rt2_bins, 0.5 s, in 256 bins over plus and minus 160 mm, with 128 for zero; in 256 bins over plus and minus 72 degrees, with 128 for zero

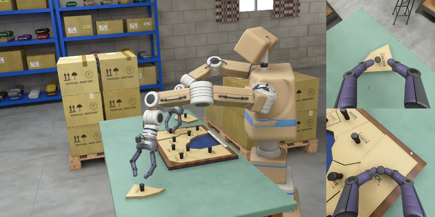R 531 11 864, 15 56 -81, 97 -25 0, 12, tips 0 -15 146, 0 14 146. L 485 608 896, 10 56 -82, 98 -18 0, 31, tips 0 24 146, 0 -23 147. Base. Camera 9 1717 1508, 30 -91 -28, -95 -29 -7

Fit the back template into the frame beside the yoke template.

0 128 128 124 128 128 128 255 128 128 128 128 128 128 128 128 128 128 128 128 192 128 128 128 128 128 128 128 128 128
